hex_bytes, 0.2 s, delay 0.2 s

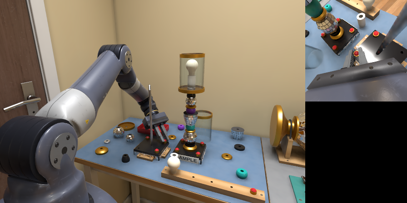R 38 413 767, 39 70 -60, -84 1 -54, 17. Base. Camera 458, -1 29 96, 100 4 0

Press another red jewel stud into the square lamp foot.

81B8057D87F87FA7FDBB4800800800
